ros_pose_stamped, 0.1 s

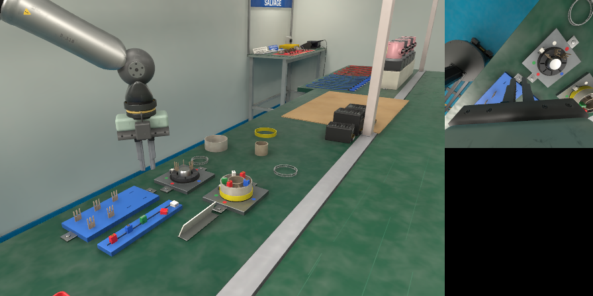R 448 -333 67, 1 0 -100, 75 -66 1, 12. Base. Camera -23 -879 386, 76 53 -37, 57 -82 -1
pose: {position: {x: 0.4479, y: -0.3326, z: 0.0666}, orientation: {x: 0.912, y: 0.410, z: 0.003, w: 0.002}}
gripper: {position: 0.0116}
base: {forward: 0.0000, left: 0.0000, turn_left: 0.000}

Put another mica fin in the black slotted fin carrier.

pose: {position: {x: 0.4289, y: -0.3299, z: 0.0666}, orientation: {x: 0.940, y: 0.342, z: 0.001, w: -0.002}}
base: {forward: -0.0001, left: 0.0000, turn_left: 0.000}
